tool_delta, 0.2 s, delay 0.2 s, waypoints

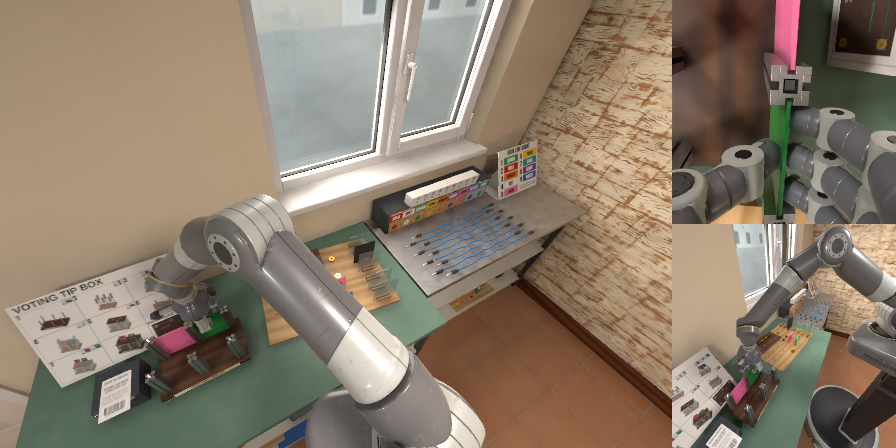R -422 817 402, -6 99 11, -48 -12 87, 0, tips 0 -13 175, 30 10 177, 0 9 177, -30 9 178. Base. Camera 963, 0 70 71, 100 0 0

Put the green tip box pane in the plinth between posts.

R500500501501501500510t500494500i500507500m500507500r500507500 B500500500
